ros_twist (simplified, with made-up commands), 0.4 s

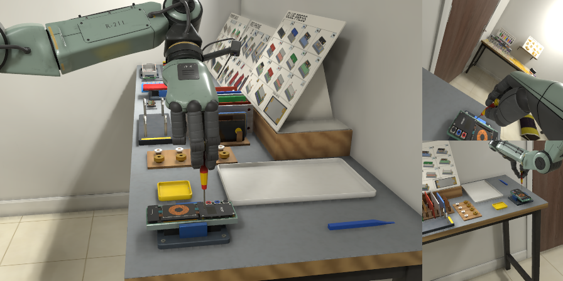R 577 -216 148, -3 -12 -99, -43 -89 12, 1, tips 21 45 148, 31 67 150, 8 63 149, -14 50 69. Base. Camera 245 -787 425, 49 80 -35, 85 -52 0

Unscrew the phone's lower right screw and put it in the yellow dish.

twist: {linear: {x: -0.001, y: -0.001, z: -0.004}, angular: {x: 0.01, y: 0.01, z: -0.18}}
gripper: {position: 0.000}
thumb: {thumb_x: -0.001, thumb_y: -0.002, thumb_z: 0.000}
index: {index_x: 0.000, index_y: 0.000, index_z: 0.000}
middle: {middle_x: 0.000, middle_y: 0.000, middle_z: 0.000}
ring: {ring_x: 0.000, ring_y: 0.000, ring_z: 0.000}
cmd_vel: {linear: {x: 0.000, y: 0.000}, angular: {z: 0.000}}
